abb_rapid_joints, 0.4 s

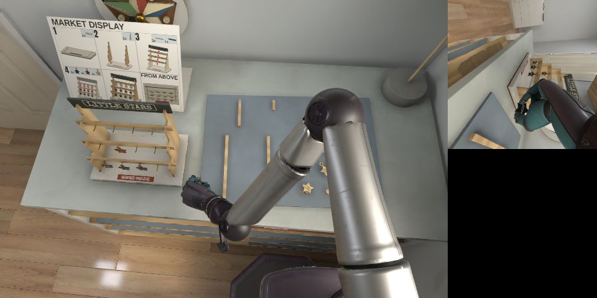R joints -13 83 38 116 0 -63 -105, 376 360 74, 71 3 -70, -2 100 2, 8, tips 15 30 124, 16 62 125, 6 44 67, -10 42 59, -21 41 54. Torso joints 896. Base. Camera 122 230 988, 38 7 -92, 9 -100 -4
MoveAbsJ [-12.7,83.0,37.8,115.6,-0.4,-62.9,-105.0], vmax, fine, tool0;
g_MoveTo 8.1;
Set_thumb [15.2,29.6,123.8];
Set_index [15.7,61.6,125.1];
Set_middle [6.1,43.7,66.8];
Set_ring [-9.7,42.0,58.9];
Set_little [-21.1,41.0,53.5];
Set_torso [896.2];
Set_base [0.0,0.0,0.0];

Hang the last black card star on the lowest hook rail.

MoveAbsJ [-34.4,91.8,40.4,94.7,7.0,-76.3,-113.3], vmax, fine, tool0;
g_MoveTo 0.0;
Set_thumb [15.8,35.0,122.5];
Set_index [15.8,57.3,124.5];
Set_middle [6.0,43.7,67.2];
Set_ring [-9.8,42.0,58.7];
Set_little [-20.7,41.1,53.5];
Set_base [0.0,0.1,0.0];
